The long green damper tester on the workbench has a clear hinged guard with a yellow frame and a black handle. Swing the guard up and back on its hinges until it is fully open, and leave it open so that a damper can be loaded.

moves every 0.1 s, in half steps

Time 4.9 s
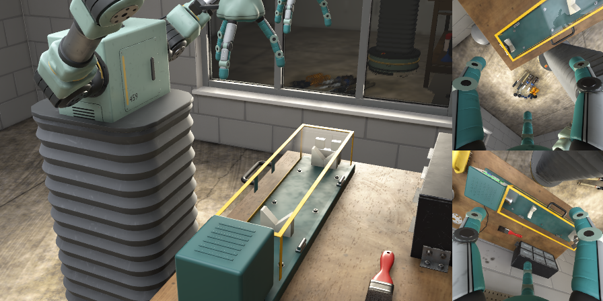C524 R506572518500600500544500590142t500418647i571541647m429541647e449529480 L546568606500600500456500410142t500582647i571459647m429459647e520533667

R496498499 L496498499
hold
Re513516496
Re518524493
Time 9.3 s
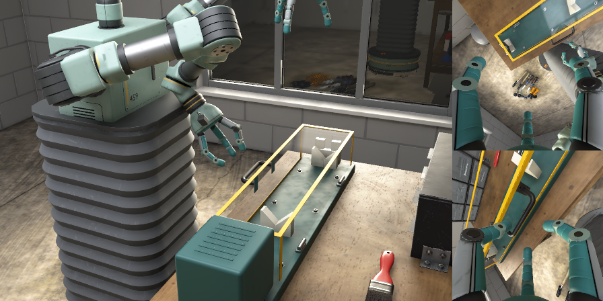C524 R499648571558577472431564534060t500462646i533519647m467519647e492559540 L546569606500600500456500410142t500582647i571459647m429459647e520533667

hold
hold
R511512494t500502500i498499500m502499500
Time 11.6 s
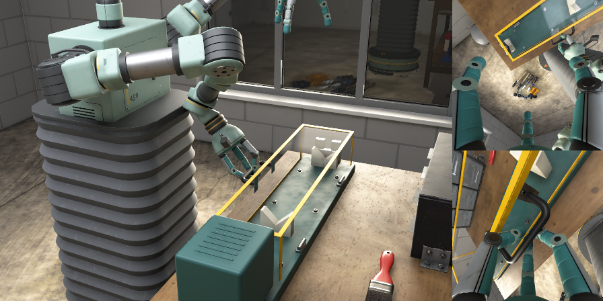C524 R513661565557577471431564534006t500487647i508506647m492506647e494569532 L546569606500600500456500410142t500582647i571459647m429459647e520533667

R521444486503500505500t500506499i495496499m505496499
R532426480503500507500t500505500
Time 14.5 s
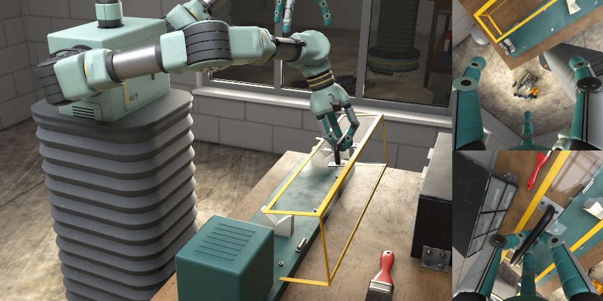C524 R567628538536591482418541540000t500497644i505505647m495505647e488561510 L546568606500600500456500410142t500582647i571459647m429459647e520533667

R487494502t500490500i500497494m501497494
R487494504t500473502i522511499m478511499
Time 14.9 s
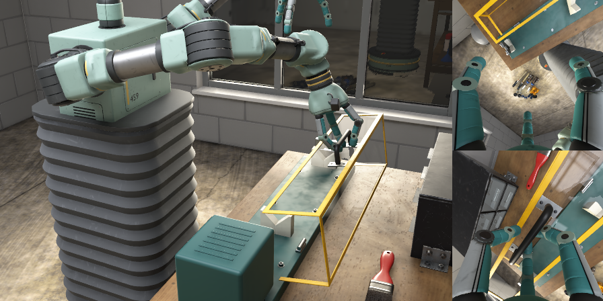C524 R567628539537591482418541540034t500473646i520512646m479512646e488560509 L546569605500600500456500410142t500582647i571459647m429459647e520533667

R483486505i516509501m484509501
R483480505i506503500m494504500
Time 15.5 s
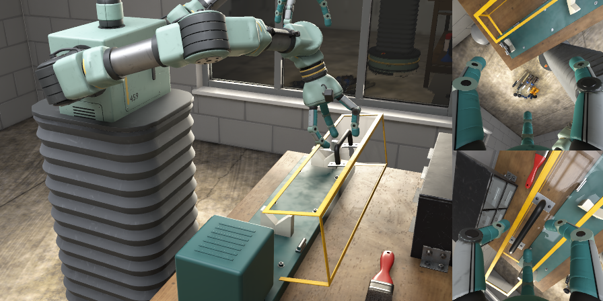C524 R563623540537591482418541540067t500458647i535521646m464521647e486555509 L546569606500600500456500410142t500582647i571459647m429459647e520533667

R431416509
R402412504
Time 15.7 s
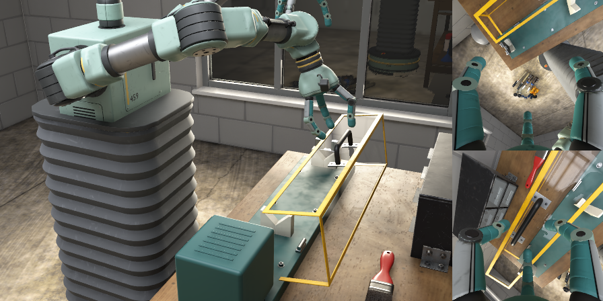C524 R560616542537591482418541540067t500458647i535520646m464521646e484550508 L546569606500600500456500410142t500582647i571459647m429459647e520533667

R374414497
R365416493
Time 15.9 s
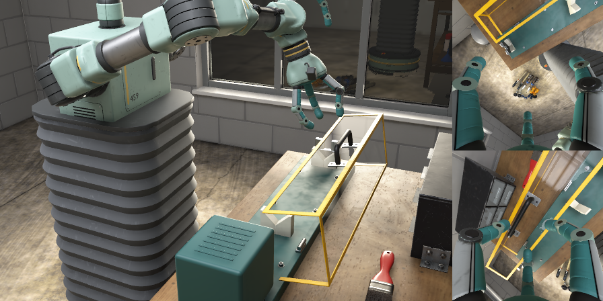C524 R551610542537591482418541540067t500458647i536520646m464521646e479544504 L546569606500600500456500410142t500582647i571459647m429459647e520533667

R371424492
R387434493
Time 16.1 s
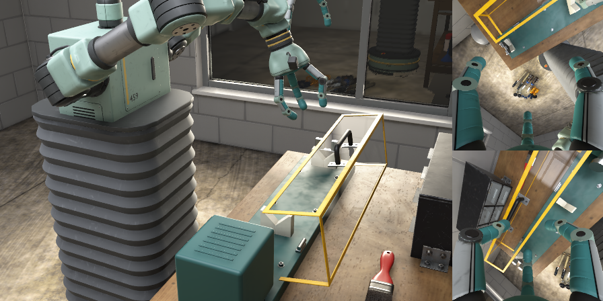C524 R541604541537591482418541540067t500458647i536520646m464521646e473538500 L546568606500600500456500410142t500582647i571459647m429459647e520533667

R411446495
R433460498
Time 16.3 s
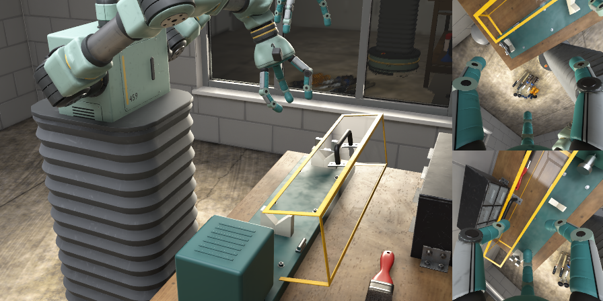C524 R534599541537591482418541540067t500458647i536520646m464521646e469534497 L546568606500600500456500410142t500582647i571459647m429459647e520533667

R458474498
hold
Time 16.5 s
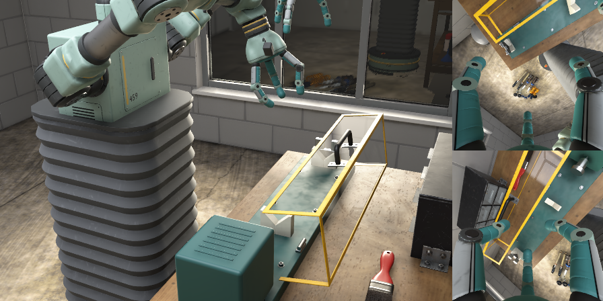C524 R530597541537591482418541540067t500458647i536520646m464521646e466532496 L546569606500600500456500410142t500582647i571459647m429459647e520533667

R488494498
hold
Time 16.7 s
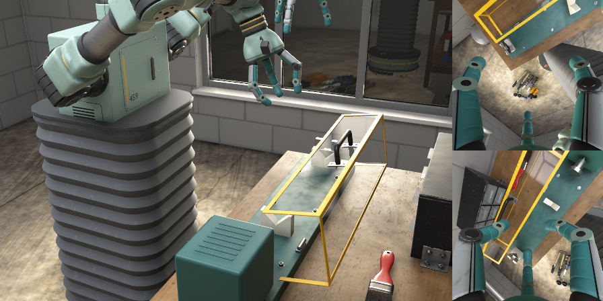C524 R529596541537591482418541540067t500458647i536520646m464521646e466531495 L546569606500600500456500410142t500582647i571459647m429459647e520533667

hold
hold
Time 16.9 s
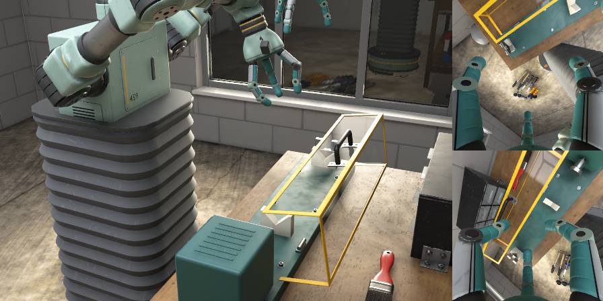C524 R529596541537591482418541540067t500458647i536520646m464521646e466531495 L546569606500600500456500410142t500582647i571459647m429459647e520533667

hold
hold
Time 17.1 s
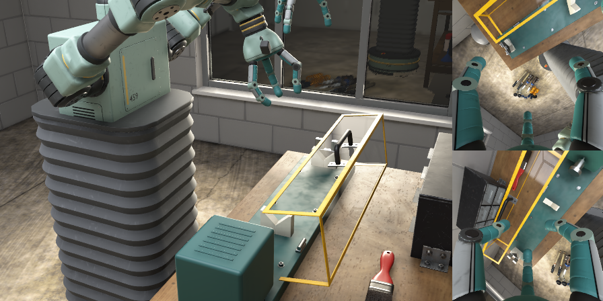C524 R529596541537591482418541540067t500458647i536520646m464521646e466531495 L546569606500600500456500410142t500582647i571459647m429459647e520533667

hold
hold
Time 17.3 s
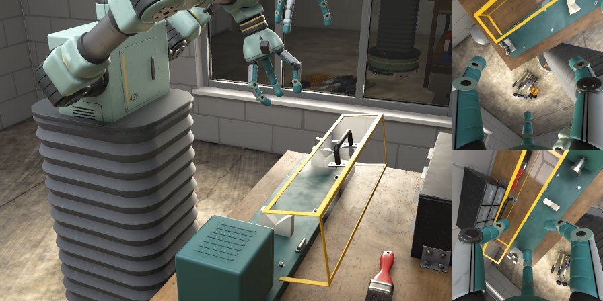C524 R529596541537591482418541540067t500458647i536520646m464521646e466531495 L546569606500600500456500410142t500582647i571459647m429459647e520533667

hold
hold
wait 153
done
